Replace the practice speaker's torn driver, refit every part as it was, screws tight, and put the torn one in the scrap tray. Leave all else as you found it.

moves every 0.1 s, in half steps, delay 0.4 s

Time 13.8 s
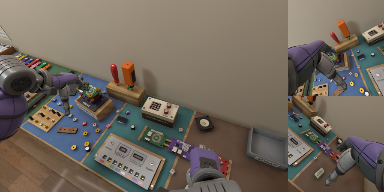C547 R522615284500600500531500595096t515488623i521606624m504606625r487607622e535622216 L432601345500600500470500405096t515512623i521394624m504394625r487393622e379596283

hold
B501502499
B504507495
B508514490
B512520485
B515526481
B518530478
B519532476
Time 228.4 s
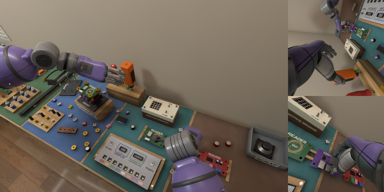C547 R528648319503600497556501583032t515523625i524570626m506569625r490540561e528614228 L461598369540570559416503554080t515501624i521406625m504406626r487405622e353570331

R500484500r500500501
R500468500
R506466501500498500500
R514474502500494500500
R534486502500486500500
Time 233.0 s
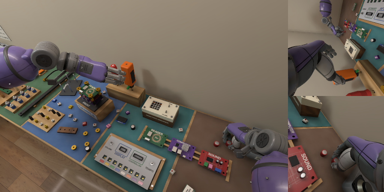C547 R570652322500600500494500600011t515534624i524558625m506560625r490540563e544598231 L461598369540570559416503554080t515501624i521406625m504406626r487405622e353570331

R498482500i498490496r500501497
R494464503500498500500
R483462510500494500500
R464466521500490500500r500501498
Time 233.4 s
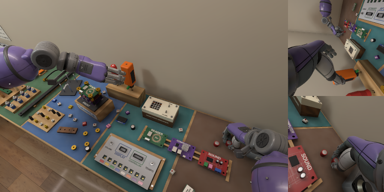C547 R570652322500600500494500600011t515534624i524558626m506560625r490540559e544598231 L461598369540570559416503554080t515501624i521406625m504406626r487405622e353570331

R442472532500486500500
R425472542500482500500
R419470545500480500500
R413468547500478502500
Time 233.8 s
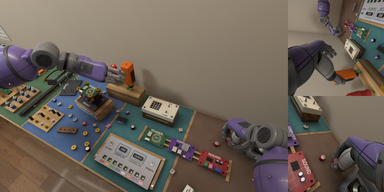C547 R566644325501600500490500600010t515533624i524557625m506560625r490541557e545596232 L461598369540570559416503554080t515501624i521406625m504406626r487405622e353570331

R415470547498478502500
R412470550500476500500
R412470550500476500500
R415470547500478500500
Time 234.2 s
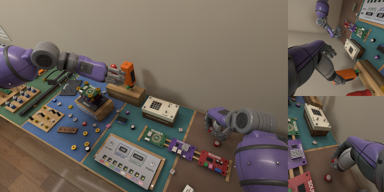C547 R549638334500600500476500597010t515533624i524557625m506560625r490542556e543597239 L461598369540570559416503554080t515501624i521406625m504406626r487405622e353570331

R413470547500478502500
R419472545500480502500e479488557
R430482537500482500500
R445494529500486500500
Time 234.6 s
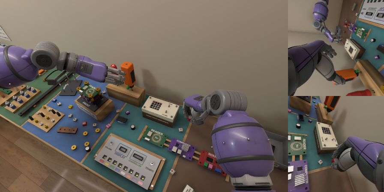C547 R529631344501600500459500591010t515533624i524557625m506560625r490542556e539597251 L461598369540570559416503554080t515501624i521406625m504406626r487405622e353570331

R466512518500492500500
R483522510500496500500
R494518503
R498506500
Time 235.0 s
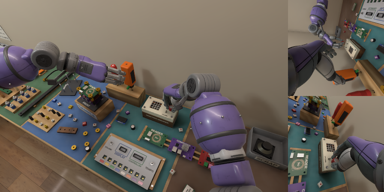C547 R514627352500600500447500585010t515533624i524557625m506560625r490542556e534595262 L461598369540570559416503554080t515501624i521406625m504406626r487405622e353570331

hold
hold
R502504500
R504510498
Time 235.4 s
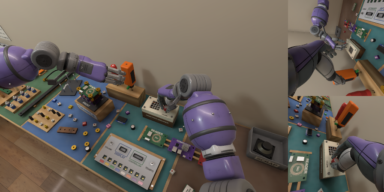C547 R512630354500600500446500584010t515533624i524557625m506560625r490542556e532596263 L461598369540570559416503554080t515501624i521406625m504406626r487405622e353570331

R502510498
R500508500
R500506500
R500506500
hold
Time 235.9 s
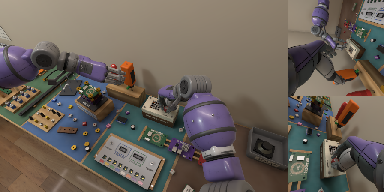C547 R512632353500600500446500584010t515533624i524557625m506560625r490542556e532596263 L461598369540570559416503554080t515501624i521406625m504406626r487405622e353570331

hold
hold
R500504500t502509497i499495498m500496498
R500508500t500501500i500499500m500499500
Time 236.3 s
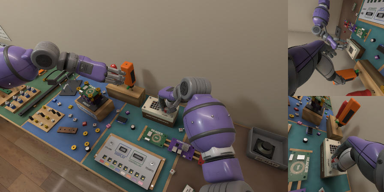C547 R512633353500600500446500584010t515533624i524557625m506560625r490542556e532597263 L461598369540570559416503554080t515501624i521406625m504406626r487405622e353570331

Rt500499500i500501500m500501500
Rt500499500i500502500m500502500
Rt500499500i500502500m500502500
Rt500498500i500503500m500503500
Rt500492500i500510500m500509500r500499504
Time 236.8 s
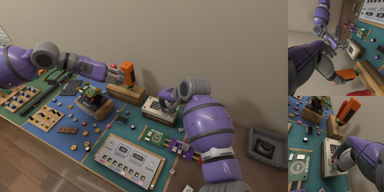C547 R512634354500600500446500584013t515532624i524559626m506561625r490542556e532597262 L461598369540570559416503554080t515501624i521406625m504406626r487405622e353570331

Rt500493500m500507500r500499505
Rt501496500i499506500m500504500r500500506
Rr500499506
R500498500r500499505
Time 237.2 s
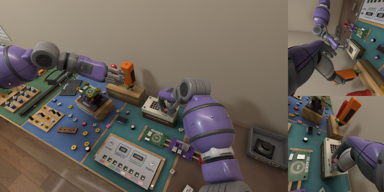C547 R512634354500600500446500584021t514529624i524563626m506565625r490542557e532597262 L461598369540570559416503554080t515501624i521406625m504406626r487405622e353570331

R500488500
R500478500
R497478506
R494484513
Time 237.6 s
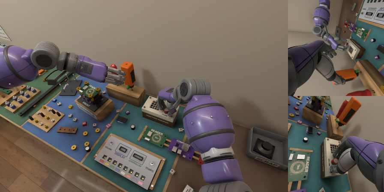C547 R512634353500600500446500584030t515524624i523569626m506570625r490540565e532597262 L461598369540570559416503554080t515501624i521406625m504406626r487405622e353570331

R488492520
R487498524
R490506517
R495512509
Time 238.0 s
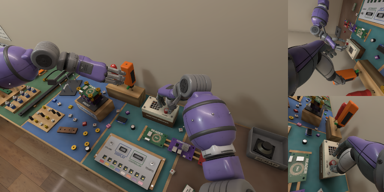C547 R511630355500600500446500584030t515524624i523569626m506570625r490540566e532595264 L461598369540570559416503554080t515501624i521406625m504406626r487405622e353570331

R500518502
R500520500
R500528500t499501500
R500532500
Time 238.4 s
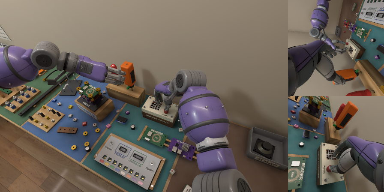C547 R509631358500600500446500584030t515524624i523569626m506570625r490540566e530595268 L461598369540570559416503554080t515501624i521406625m504406626r487405622e353570331

R502534498t499502500
Rt499503500
hold
Rt498503500
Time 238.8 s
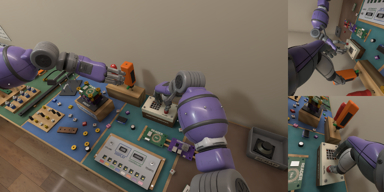C547 R509631359501600500446500584032t516522624i523569626m506570625r490540566e529595268 L460598369540570559416503554080t515501624i521406625m504406626r487405622e353570331

R502530498t498504500
R502514498
R502496498
R507482495
R519476490504504501500
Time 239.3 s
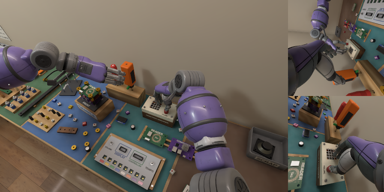C547 R509631359501600499446501584032t516523624i523569626m506570625r490540566e529594268 L460598369540570559416503554080t515501624i521406625m504406626r487405622e353570331

R535484475502510502500t501499500
R553496461500516502500t501498500
R571500453500520500500
R580502447500522500500
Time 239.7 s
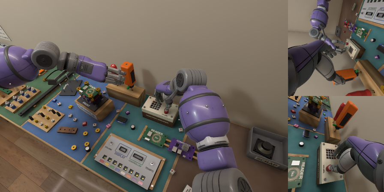C547 R511628358501600500447501585028t514527624i523569626m506570625r490540566e531594267 L461598369540570559416503554080t515501624i521406625m504406626r487405622e353570331

R585508443500524500500
R583516441500524500500
R581524443500524500500
R582530445500524500500
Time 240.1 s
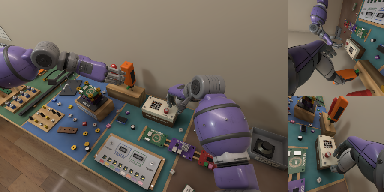C547 R526628348500600500459500591030t515525624i523569626m506570625r490540566e538595255 L461598369540570559416503554080t515501624i521406625m504406626r487405622e353570331

R582536445500522500500e518494439
R578538448500522500500
R567536453498520500500
R557536458498516500500
